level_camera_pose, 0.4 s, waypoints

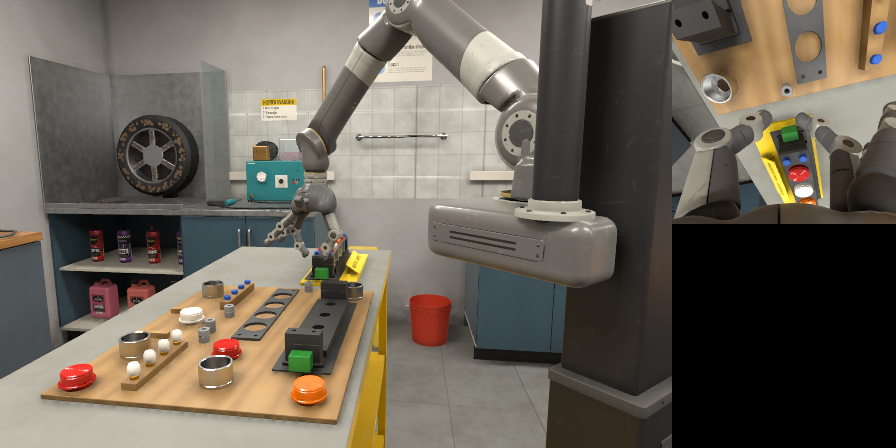R -60 251 1191, -4 100 2, -90 -4 43, 31, tips 0 -28 176, 30 125 157, 0 26 178, -30 125 157. Base. Camera 369, 0 15 99, 100 1 0
R485563548496600502410496543031t500500500i500500500m500500500r500500500 B500500500

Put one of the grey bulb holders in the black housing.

R482568545496600502409495542031
